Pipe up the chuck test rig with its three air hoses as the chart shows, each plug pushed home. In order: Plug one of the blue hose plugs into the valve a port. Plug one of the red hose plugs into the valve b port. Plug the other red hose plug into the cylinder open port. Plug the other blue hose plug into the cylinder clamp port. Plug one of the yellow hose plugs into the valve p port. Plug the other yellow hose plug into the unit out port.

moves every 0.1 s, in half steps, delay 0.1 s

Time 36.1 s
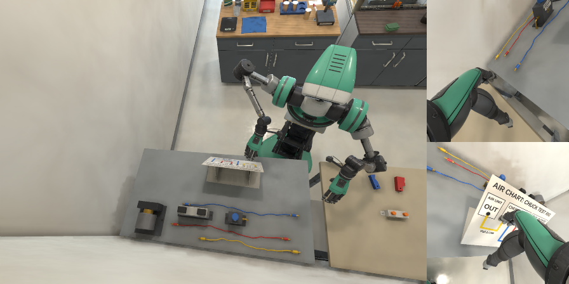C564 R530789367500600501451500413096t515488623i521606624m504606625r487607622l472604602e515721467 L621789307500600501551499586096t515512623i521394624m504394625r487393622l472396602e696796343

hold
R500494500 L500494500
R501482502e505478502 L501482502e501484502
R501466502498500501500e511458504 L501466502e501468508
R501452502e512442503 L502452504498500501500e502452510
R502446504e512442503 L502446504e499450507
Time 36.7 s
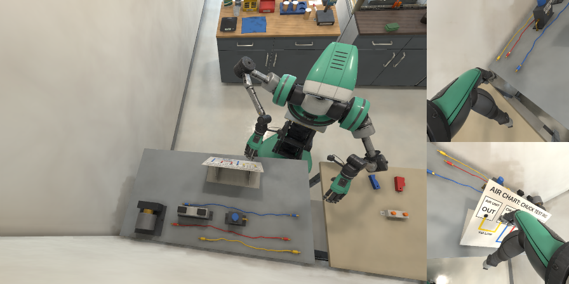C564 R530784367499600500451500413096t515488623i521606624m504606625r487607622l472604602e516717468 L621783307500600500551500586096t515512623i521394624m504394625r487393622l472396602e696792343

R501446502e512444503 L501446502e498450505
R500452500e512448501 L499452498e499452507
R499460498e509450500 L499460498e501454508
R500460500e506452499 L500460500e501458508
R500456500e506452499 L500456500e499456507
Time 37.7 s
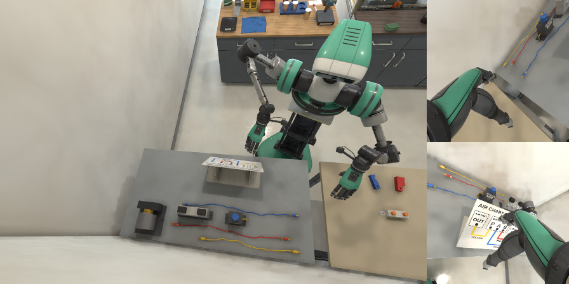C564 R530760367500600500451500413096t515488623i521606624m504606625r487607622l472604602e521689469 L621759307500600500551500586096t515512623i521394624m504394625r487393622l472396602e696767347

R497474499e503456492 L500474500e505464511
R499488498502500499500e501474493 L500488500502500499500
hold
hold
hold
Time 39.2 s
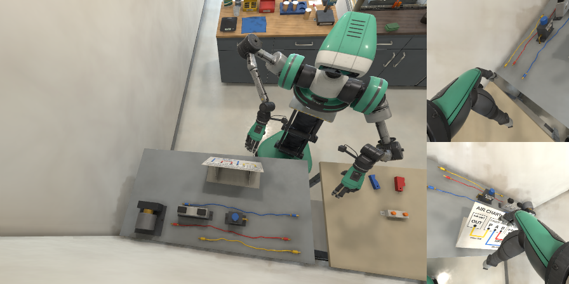C564 R530755367500600501451501413096t515488623i521606624m504606625r487607622l472604602e521681467 L621755307500600501551499586096t515512623i524395624m506394625r489460573l478463569e696760348

Lr501500498
L501496497498498501500r500500498l500500498
L504488489495496504500r500500498l500500498
L509474476493490508500r500500498e491504500
L516460462487482510500r500500498l500499499e484508498
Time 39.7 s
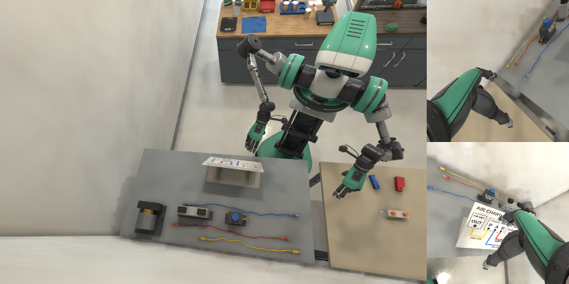C564 R530755367500600501451501413096t515488623i521606624m504606625r487607622l472604602e521681467 L621754306499600499550501587096t515512623i524395624m506394625r490460569l479462561e696760348

L525446449481474515500r500500498e482508499
L540432438476468520500e482508499
L556422429476460524500e478508499
L578418425475452527500e472510497
L601416423474444529500e469512499
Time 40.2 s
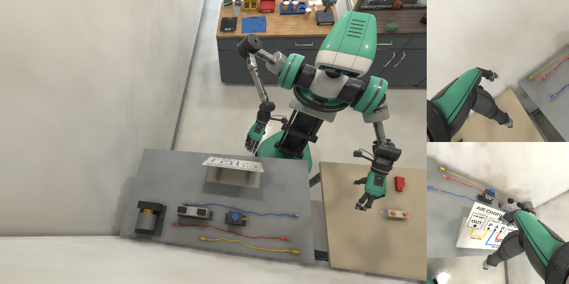C564 R530755367500600501451501413096t515488623i521606624m504606625r487607622l472604602e521681467 L631737288484596478520525595096t515512623i524395624m506394625r490460567l479461560e691762348

L629426426476438530500e467514500
L653440435481432531500e466512502
L675464449485426531500e462514504
L693486465492422530500e458512504
L706508486499422527500e453506499
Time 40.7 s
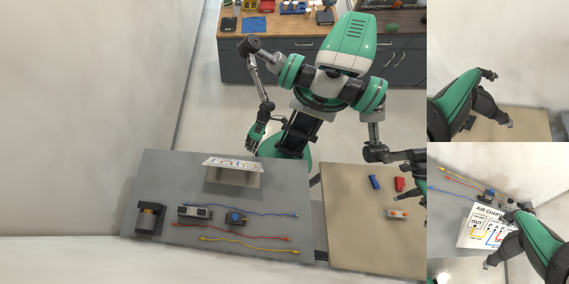C564 R530755367500600501451501413096t515488623i521606624m504606625r487607622l472604602e521681467 L669721270480585451456537582096t515512623i524395624m506394625r490460567l479461560e682765348

L707518507505432520500e446490492
L689526524509450511500e438472484
L658536534518470505500e434454480
L625558538524486505500e435442479
L589580537530498504500e437438482
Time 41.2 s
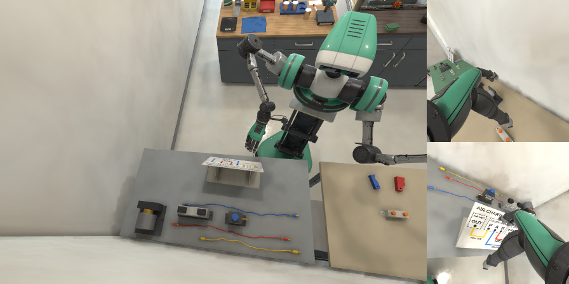C564 R530755367500600501451501413096t515488623i521606624m504606625r487607622l472604602e521681467 L717727274490587452420522556096t515512623i524395624m506394625r490460567l479461560e668760345

L552596532535508504500e440438488
L520602524536516506500e444438492
L493600519536524506500e450438496
L474592516533528505500e456444500
L462578513528530503500e460452505
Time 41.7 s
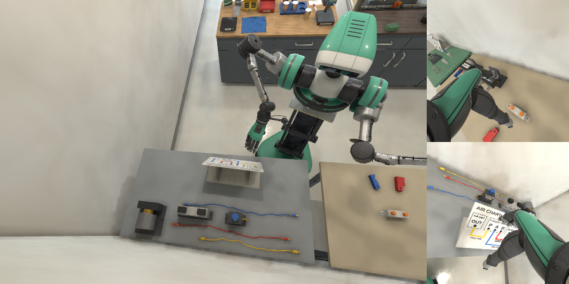C564 R530755367500600501451501413096t515488623i521606624m504606625r487607622l472604602e521681467 L726753282480596482428498570096t515512623i524395624m506394625r490460567l479461560e653744342

L458564510523530503500e468458506
L459550506519526503500e474462505
L465536505514522502500e480472505
L475522503509516500500e486482504
L487510501504508500500e495492502
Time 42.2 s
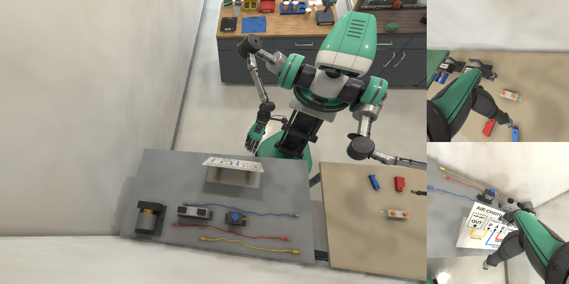C564 R530755367500600501451501413096t515488623i521606624m504606625r487607622l472604602e521681467 L716767285476597504446484583096t515512623i524395624m506394625r490460567l479461560e645733343

Le498496501
R501500502
L500500500
hold
R507496506t500504501i500496501m500496500r500496500l500497502
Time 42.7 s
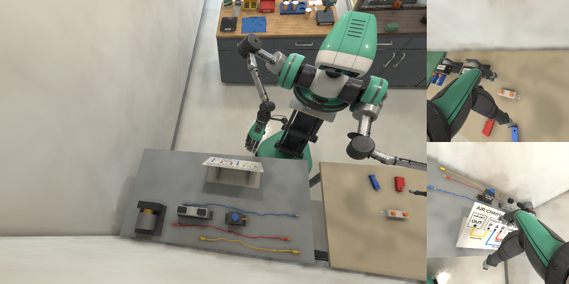C564 R530755367500600501451501413096t515488623i521606624m504606625r487607622l472604602e521681467 L715768285476597505448483584096t515512623i524395624m506394625r490460567l479461560e644732343

R526486514501502497500t500510501i500490501m500490500r500490500l500493504
R547474527504504494500t500511501i500488501m500488500r500488500l500491504 L501500502
R563464537507506492500t500512500i500488500m500488500r500488500l501491504
R573460544510508489500t500512500i500489500m500488500r500488500l501492503
R577458544513510485500t500512500i500489500m500488500r500488500l500491502
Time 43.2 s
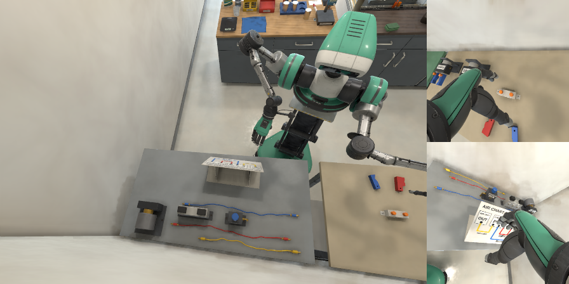C564 R541750373504600504448505415075t515502624i521591625m504592625r488593622l472594607e523679471 L715768285476597505448483584096t515512623i524395624m506394625r490460567l479461560e644732343

R578458546514510483500t500513500i500488500m500488500r500488500l500488502
R578458546512510483500t500512500i500489500m500488500r500488500l500486501
R577458544512510483500t500510500i500488500m500488500r500488500l500487500
R572460542511508486500t500509500i500495500m500490500r500493500l500490500
R563466537508506490500t500502500i500494500m500495500r500495500l500496500
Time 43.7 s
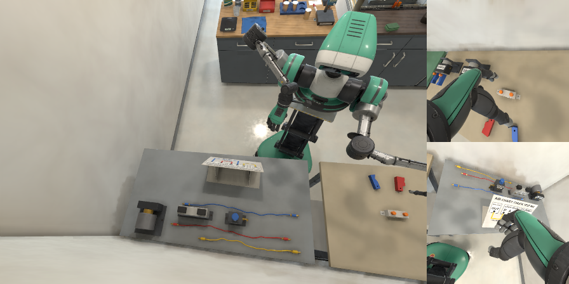C564 R561739386518597513442521422040t515519624i521573626m504574625r488574622l472575609e529674475 L715768285476597505448483584096t515512623i524395624m506394625r490460567l479461560e644732343

R551472530506504493500t500503500m500497500r500497500l500498500
R535480519504504494500t500501500i500498500m500499500
R518490510t501514497i500493498m500495499
Rt500503500i500499500m500499500
hold
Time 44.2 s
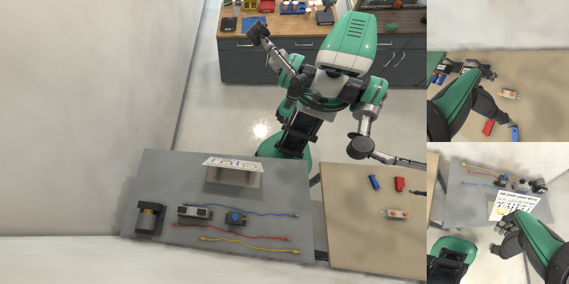C564 R571734391523596515440527424025t516528623i521567625m504568625r488570622l472572609e532671477 L715768285476597505448483584096t515512623i524395624m506394625r490460567l479461560e644732343

Ri500503501
Rm500501500 B501498499
Rt500499500m500501500 B503491495
B507479489
B511466483
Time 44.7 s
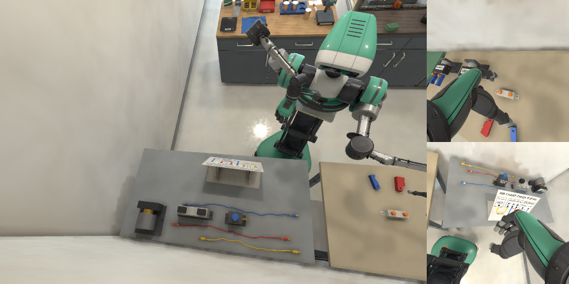C564 R569733392523596516439527425029t515525624i521569626m504569625r488570622l472572609e531671478 L712769284476597506449482584096t515512623i524395624m506394625r490460567l479461560e642732344

B514455477
B516447472
B518441470
B519438469
B518438468
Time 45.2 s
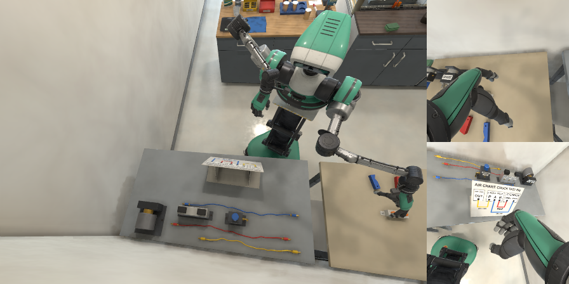C564 R536734405525596513433527431029t515525624i521569626m504569625r488570622l472572609e510671492 L668768284477597508457483589096t515512623i524395624m506394625r490460567l479461560e609732349

B517442469
B516448473
B514457478
B510467483
B506480489
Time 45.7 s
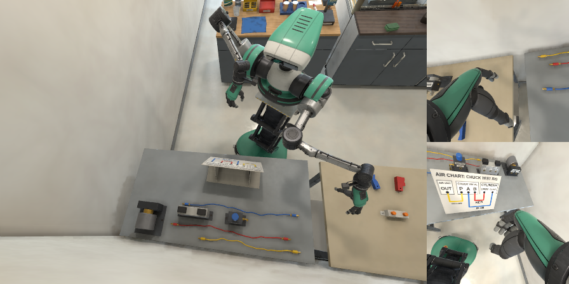C564 R505734422527596510427527438029t515525624i521569626m504569625r488570622l472572609e487671512 L625767289479597510466483592096t515512623i524395624m506394625r490460567l479461560e571732359

B503492496
B503497498
B506496496
B510493493
B513490490
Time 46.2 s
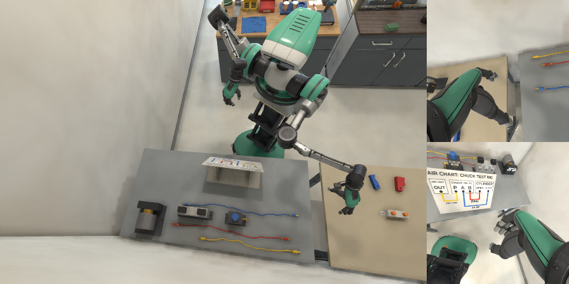C564 R502733423526596510425527439029t515525624i521569626m504569625r488570622l472572609e482671516 L619768288478597510468483593096t515512623i524395624m506394625r490460567l479461560e562732361

B517486488
B521484485
B524482483
B526480480
B529477478
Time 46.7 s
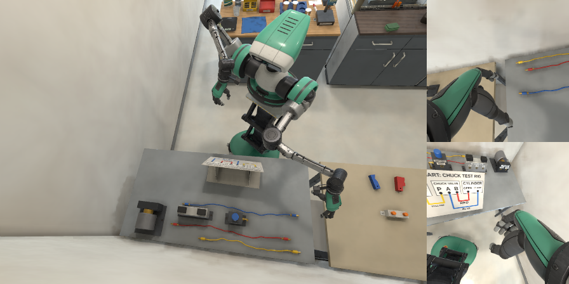C564 R485734425527596509422527443029t515525624i521569626m504569625r488570622l472572609e473671518 L595768284479597512473483595096t515512623i524395624m506394625r490460567l479461560e545732359

B533474476
B536472474
B538470472
B539468470
B541467469
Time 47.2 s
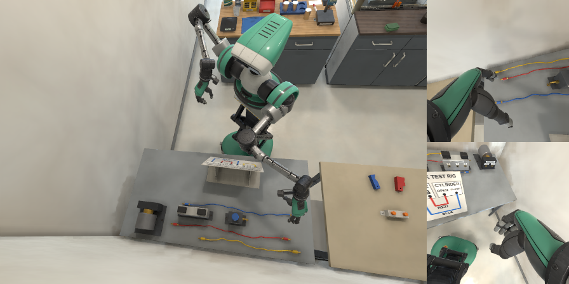C564 R459734430528596506417527451029t515525624i521569626m504569625r488570622l472572609e456671523 L555768279480597514482483597096t515512623i524395624m506394625r490460567l479461560e514732359

B542466468
B544465467
B545464466
B545464466
B545463466
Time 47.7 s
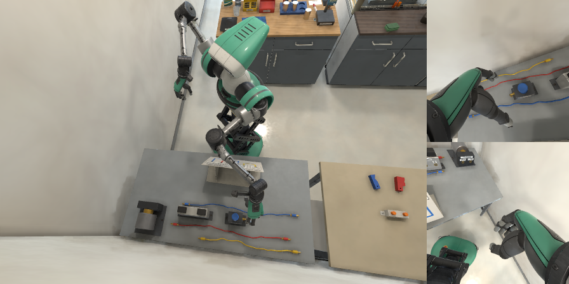C564 R427734440528596503412527461029t515525624i521569626m504569625r488570622l472572609e436671533 L504768278482597516494483598096t515512623i524395624m506394625r490460567l479461560e474732362

B546463466
B545464466
B544464467
B543465468
B543466469
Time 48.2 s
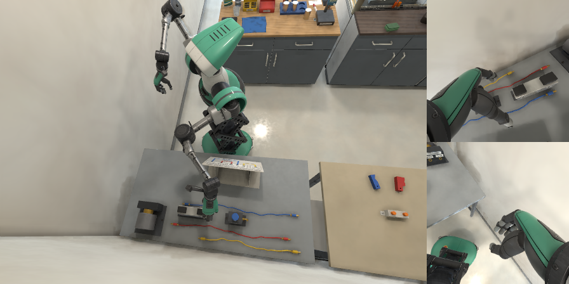C564 R396734454528596499408527473029t515525624i521569626m504569625r488570622l472572609e416671545 L452768284484597518506483598096t515512623i524395624m506394625r490460567l479461560e432732371

B541468469
B539469471
B536471472
B534472474
B532475476
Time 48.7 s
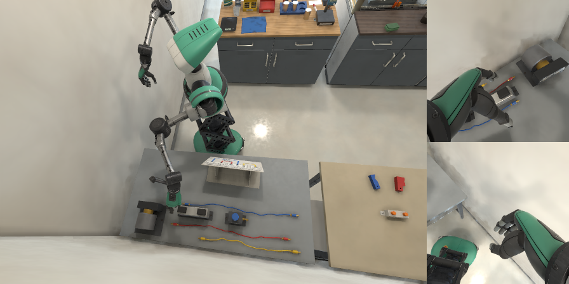C564 R369734469528596496405527483029t515525624i521569626m504569625r488570622l472572609e399671558 L407768294486597520516483597096t515512623i524395624m506394625r490460567l479461560e396732384

B530477479
B526480481
B523482483
B519485485
B516487488
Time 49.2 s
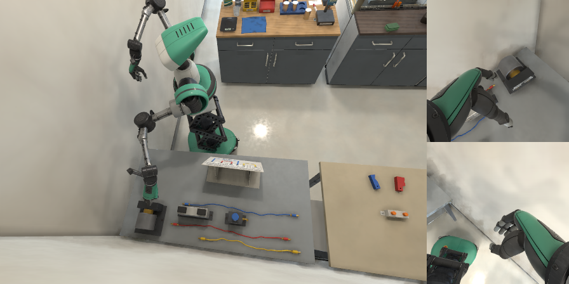C564 R353734481528596494404527490029t515525624i521569626m504569625r488570622l472572609e388671568 L377768304488597521523483596096t515512623i524395624m506394625r490460567l479461560e372732394

B512490491
B509494494
B505497497
hold
hold
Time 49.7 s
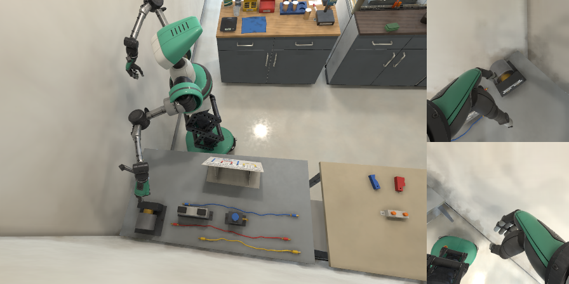C564 R347734486528596493404527492029t515525624i521569626m504569625r488570622l472572609e384671572 L368768308488597521526483595096t515512623i524395624m506394625r490460567l479461560e363732399

hold
hold
hold
hold
hold
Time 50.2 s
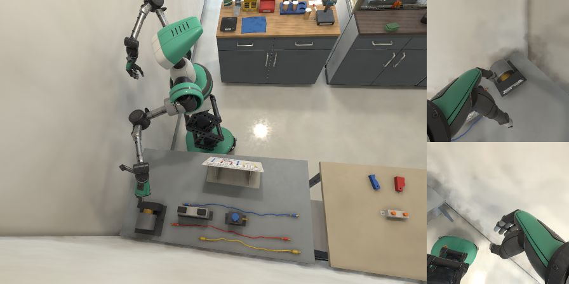C564 R348734485527596493404527492029t515525624i521569626m504569625r488570622l472572609e384671572 L368768308488597521526483595096t515512623i524395624m506394625r490460567l479461560e363732399

hold
hold
hold
E501500
E514502
E540506
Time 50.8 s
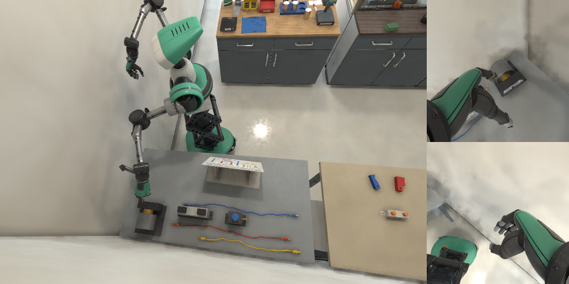C564 R348734485527596493404527492029t515525624i521569626m504569625r488570622l472572609e384671572 L368768308488597521526483595096t515512623i524395624m506394625r490460567l479461560e363732399

E574511
E606515
E631519
E645521
E647521
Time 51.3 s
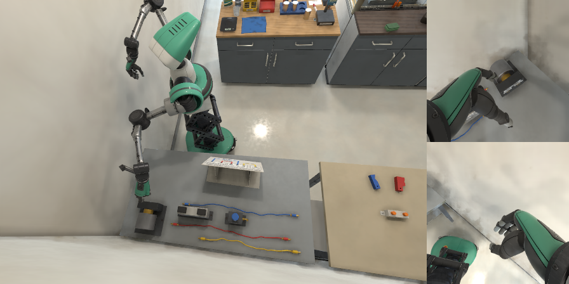C564 R348734485527596493404527492029t515525624i521569626m504569625r488570622l472572609e384671572 L368768308488597521526483595096t515512623i524395624m506394625r490460567l479461560e363732399

E635519
E612516
E578511
hold
hold
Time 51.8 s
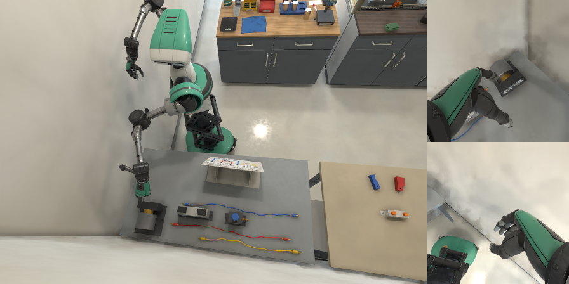C564 R348734485527596493404527492029t515525624i521569626m504569625r488570622l472572609e384671572 L368768308488597521526483595096t515512623i524395624m506394625r490460567l479461560e363732399

hold
hold
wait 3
Lt503498501i500498499
Lt530479502i501488495m500493499r500501504
Lt555449491i501478488m500482496r499495528l500501511
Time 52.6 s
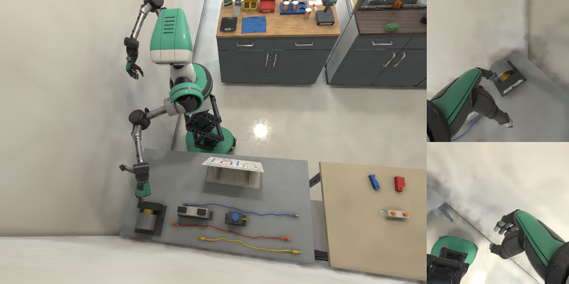C564 R348734485527596493404527492029t515525624i521569626m504569625r488570622l472572609e384671572 L368768308488597521526483595096t516512623i524394624m506394625r490460567l479461560e363732399

Lt556421471i502468477m499468489r494458552l493481538
Lt523410454m498462480r492405534l483439540
Lt488428458m498475485r492401503l478419514
Lm499489491r498433479l485435489
Lt489488494m500497497r501486491l495477489
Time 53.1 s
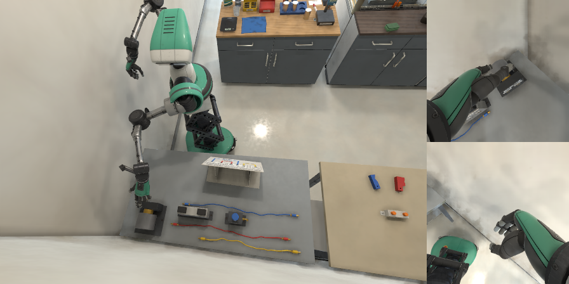C564 R348734485527596493404527492029t515525624i521569626m504569625r488570622l472572609e384671572 L368768308488597521526483595040t574413584i526363605m505352608r482379615l463409605e363732399

Lt495501504i502502502m500518512r502507505l501495496
Lt493511513i503510508m500574517r503551520l502514510
Lt484516516i503522515m501606483r506591495l511556510
Lt477518512i502518511m501586447r507590457l518579480
Lt482512506i501513507m501540445r505553441l516562457
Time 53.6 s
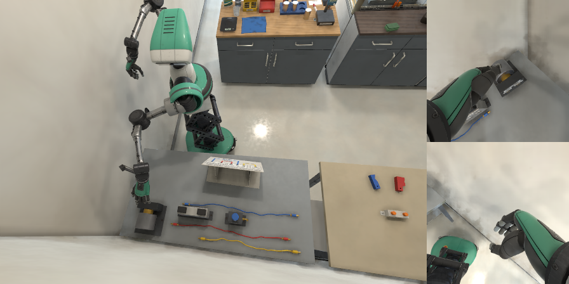C564 R348734485527596493404527492029t515525624i521569626m504569625r488570622l472572609e384671572 L368768308488597521526483595007t555405585i528370610m504396626r484389618l460390596e363732399

Lt490508504r502513457l510526457
Lt495502500i500502500l503502477
Lt499502501i500501500m500499494r500500494
L509508505i500499499l500499496
L526524515496500498500t500502500
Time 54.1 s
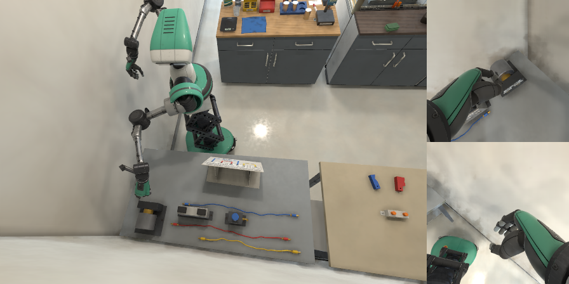C564 R348734485527596493404527492029t515525624i521569626m504569625r488570622l472572609e384671572 L368768308488597521526483595000t533420595i529393624m505461567r490463560l478463556e363732399

L545540523492498497500t500501499e499552524
L560552529489496493500t499501499e500556530
L570562530487496491500e500550534
L574566528483496490500
L577568521480494488500
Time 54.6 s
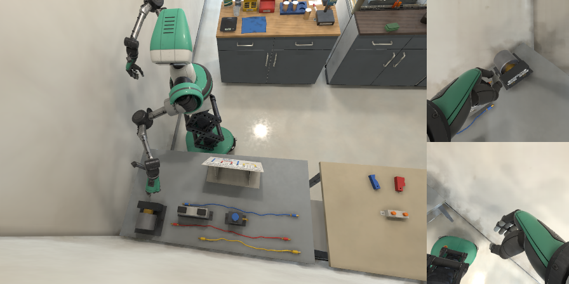C564 R348734485528596493404527492029t515525624i521569626m504569625r488570622l472572609e384671572 L380779313491599513523489597000t533422594i528394624m505460564r490463558l478462555e363742405

L578568515478494488500
L576570509478494486500
L575574503478492486500e511534523
L572576496480492488500e502504504
L567578490482492488500e499494488
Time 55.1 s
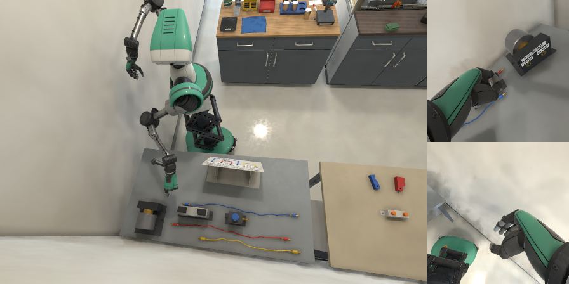C564 R348734485527596493404527492029t515525624i521569626m504569625r488570622l472572609e384671572 L401798316502600494517506598000t532422594i528394624m505460564r490463558l478462555e366756413

L561578485485494490500e503500475
L554574482487494491500e508506467
L544562481489496493500e512506464
L534552484493496495500e510504467
L521534489e509502475
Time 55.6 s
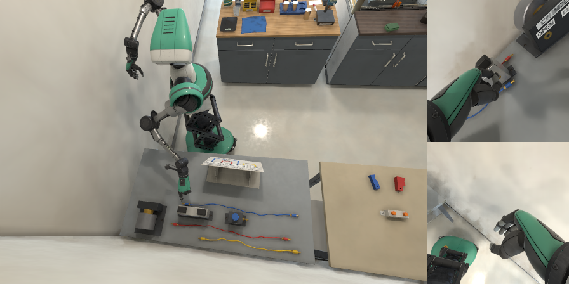C564 R348734485527596493404527492029t515525624i521569626m504569625r488570622l472572609e384671572 L417817311510598481513517598000t532422594i528394624m505460564r490463558l478462555e367757407

L509516495e505502487
L502502498498500500500e502500496
hold
hold
L500506496
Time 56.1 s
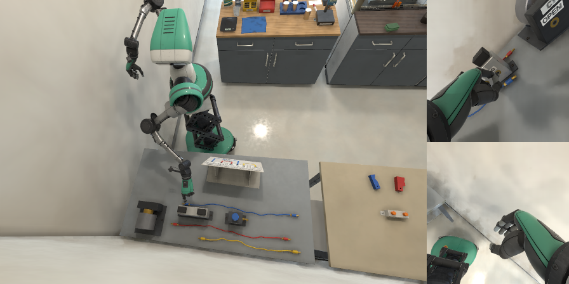C564 R348734485528596493404527492029t515525624i521569626m504569625r488570622l472572609e384671572 L420822309511597480512519597000t532422594i528394624m505460564r490463558l478462555e368757403

L499516492
L500528486
L500534482
L500534482
L500530486
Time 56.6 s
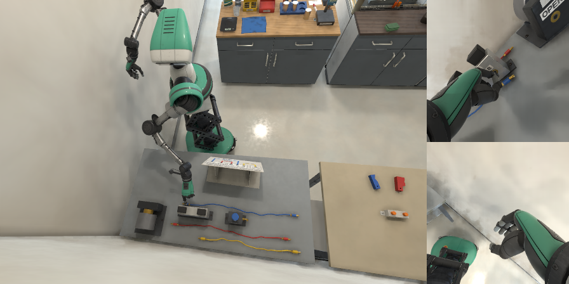C564 R348734485527596493404527492029t515525624i521569626m504569625r488570622l472572609e384671572 L420826307511597480512519597000t532422594i528394624m505460564r490463558l478462555e370760402

L499524494
L500518498
L500514498i501494497
L500512498i501494496
L500506502i501493496
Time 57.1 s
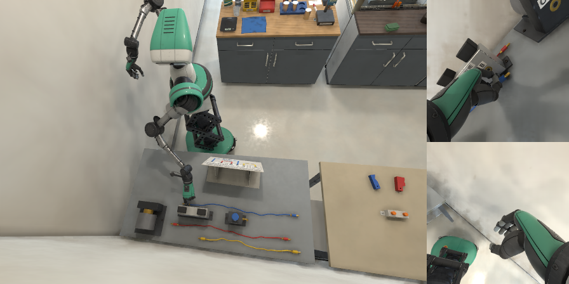C564 R348734485527596493404527492029t515525624i521569626m504569625r488570622l472572609e384671572 L420833305511597480512519597000t532423594i528396625m505460564r490463558l478462555e373764401

L501502506i501493495e498498502
L504500516i501495496e495498509
L505500526i501494495e494500517
L509500539i500498499e490494519
L510498547i500501502e486482516
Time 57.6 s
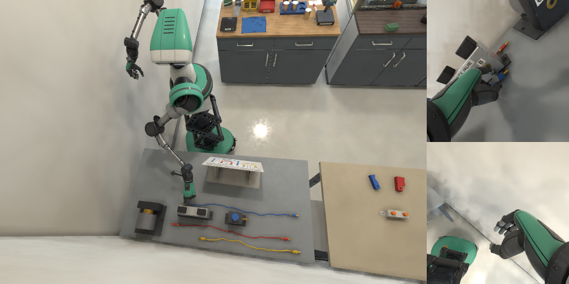C564 R348734485528596494404527492029t515525624i521569626m504569625r488570622l472572609e384671572 L420834308511597480512519597000t532422594i529389619m505460564r490463558l478462555e372764403

L510500549i500500502e483478512
L510500549i499503502e485476510
L509498545e485474506
L506494538i499504502e486470498
L502484520502502502500i500503502e486460480
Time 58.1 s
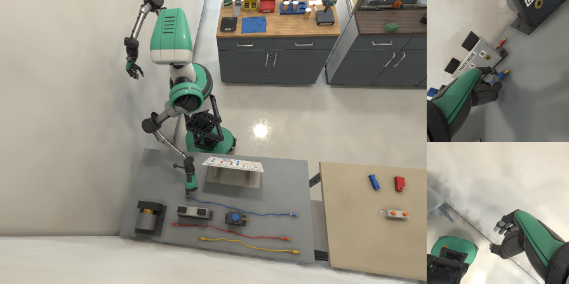C564 R348734485527596493404527492029t515525624i521569626m504569625r488570622l472572609e384671572 L423834320511597479512520597000t532422594i529388620m505460564r490463558l478462555e368759407

L494472501506506503500e489448461
L486460480513512507500i500501500e495442444
L482452468519516508500e503444439
L479448462521518510500i500499499e509448439
L479446462521518510500
